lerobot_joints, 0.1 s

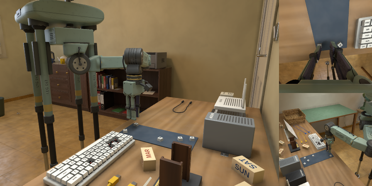R joints -78 89 82 129 -94 -96 116, 588 84 788, 1 -1 -100, 22 -98 1, 26. Torso joints 571. Base. Camera 1181 -395 1061, -74 63 -23, 65 76 0
{"j1.pos": -77.6, "j2.pos": 88.8, "j3.pos": 81.9, "j4.pos": 129.1, "j5.pos": -94.1, "j6.pos": -96.5, "j7.pos": 115.6, "grip.pos": 22, "t1.pos": 570.9, "forward.pos": 0.0, "left.pos": 0.0, "turn_left.pos": 0.0}

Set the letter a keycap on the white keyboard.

{"j1.pos": -80.6, "j2.pos": 87.5, "j3.pos": 83.5, "j4.pos": 129.6, "j5.pos": -92.4, "j6.pos": -96.4, "j7.pos": 118.7, "grip.pos": 22, "t1.pos": 570.8, "forward.pos": 0.0, "left.pos": 0.0, "turn_left.pos": 0.0}
